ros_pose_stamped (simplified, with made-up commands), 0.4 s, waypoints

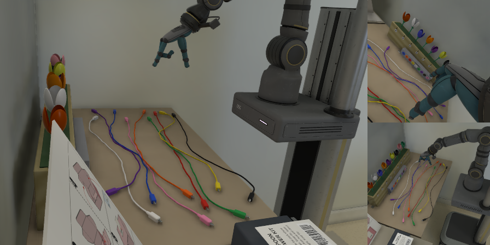R 450 0 258, 0 0 -100, 100 0 0, 60, tips 13 -10 103, 13 88 104, 5 37 68. Base. Camera 740 908 413, -34 -88 -33, -94 33 10
pose: {position: {x: 0.4505, y: 0.0003, z: 0.2581}, orientation: {x: -0.707, y: -0.707, z: 0.001, w: 0.001}}
gripper: {position: 0.0603}
thumb: {thumb_x: 0.0127, thumb_y: -0.0105, thumb_z: 0.1033}
index: {index_x: 0.0129, index_y: 0.0875, index_z: 0.1044}
middle: {middle_x: 0.0049, middle_y: 0.0373, middle_z: 0.0675}
base: {forward: 0.0000, left: 0.0000, turn_left: 0.000}

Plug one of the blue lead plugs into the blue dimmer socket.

pose: {position: {x: 0.4520, y: 0.0039, z: 0.2550}, orientation: {x: -0.707, y: -0.707, z: -0.001, w: 0.004}}
gripper: {position: 0.0524}
thumb: {thumb_x: 0.0128, thumb_y: -0.0045, thumb_z: 0.1042}
index: {index_x: 0.0127, index_y: 0.0803, index_z: 0.1054}
middle: {middle_x: 0.0055, middle_y: 0.0367, middle_z: 0.0632}
